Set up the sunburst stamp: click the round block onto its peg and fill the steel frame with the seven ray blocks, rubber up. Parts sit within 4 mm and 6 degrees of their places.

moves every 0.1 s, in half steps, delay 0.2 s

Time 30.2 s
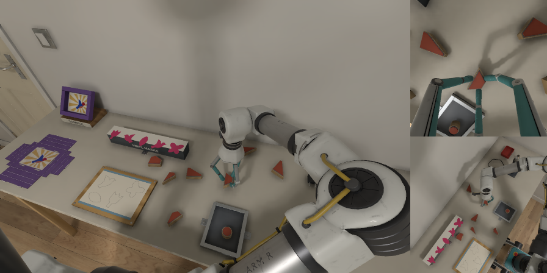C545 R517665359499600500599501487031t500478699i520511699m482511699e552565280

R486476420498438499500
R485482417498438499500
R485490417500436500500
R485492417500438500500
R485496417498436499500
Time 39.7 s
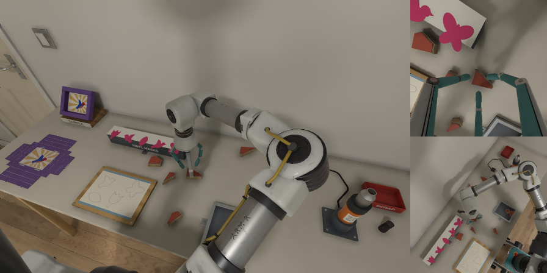C545 R479667374500600500595500469048t500470699i526515700m474515700e541578312

R499516497
R497522497
R497526497
R498526499
R498520499
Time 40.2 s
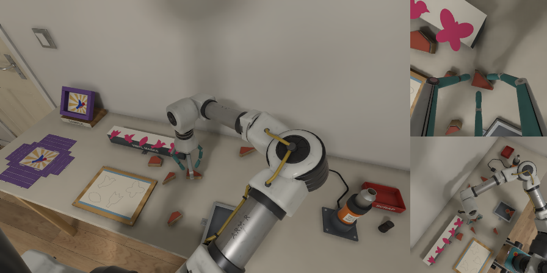C545 R479671374500600500595500469048t500470699i526515700m474515700e541579312

R498512499
hold
hold
hold
Rt500502500i497498500m503498500
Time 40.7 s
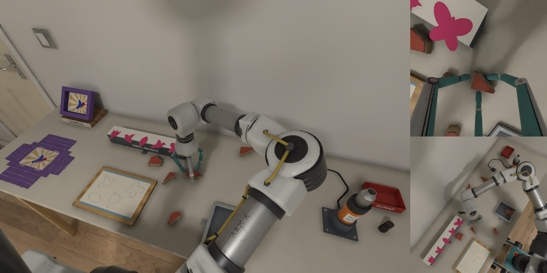C545 R479673374500600500595500469046t500470699i525515700m474515700e541580313

Rt500505500i496497500m505497500
Ri496497500m505497500
Rt500505500i495497500m505497500
Rt500505500i495498500m505497500
Rt500505500i499500500m501500500
Rt500503499i494497498m506497498
Rt500505498i490494497m510494496
hold
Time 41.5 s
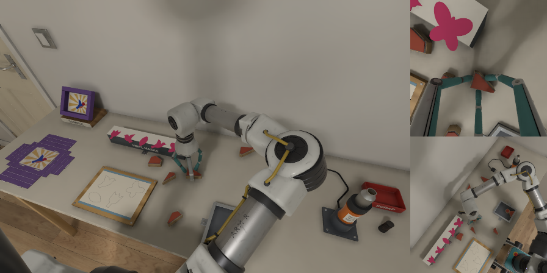C545 R479673374500600500595500469036t500477700i522513700m479512700e541580313

Ri491495497m509496497
hold
hold
R498494499
R499486497500502500500
